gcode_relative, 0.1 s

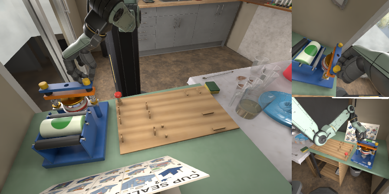R 380 -440 1031, -1 0 -100, -69 -73 1, 8, tips 16 42 147, 32 75 150, 8 64 146, -13 51 67. Camera 850 -519 1328, -57 44 -69, 62 79 -1

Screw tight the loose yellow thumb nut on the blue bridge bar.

G91 G1 X1.1 Y-1.6 Z0.5 A0.1 B-0.3 C1.8 S6.4
M100 (thumb) -5.3 -6.7 2.1
M100 (index) 1.0 6.0 2.0
